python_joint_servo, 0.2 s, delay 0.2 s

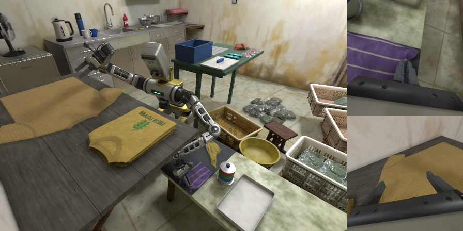R joints 130 33 -77 87 60 -106 -120, 514 -226 640, 81 -35 -46, -39 -92 1, 110. L joints 28 59 -49 99 28 -91 -66, 410 450 20, 13 55 -83, 98 -20 1, 8. Torso joints 6. Base. Camera 1018 773 1003, -68 -47 -56, -56 83 -2
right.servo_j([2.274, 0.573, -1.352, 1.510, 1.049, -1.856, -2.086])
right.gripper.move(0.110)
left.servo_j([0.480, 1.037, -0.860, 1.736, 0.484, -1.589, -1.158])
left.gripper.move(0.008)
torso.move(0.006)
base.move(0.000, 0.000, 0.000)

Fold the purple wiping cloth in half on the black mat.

left.servo_j([0.489, 1.044, -0.840, 1.733, 0.493, -1.554, -1.156])
left.gripper.move(0.006)
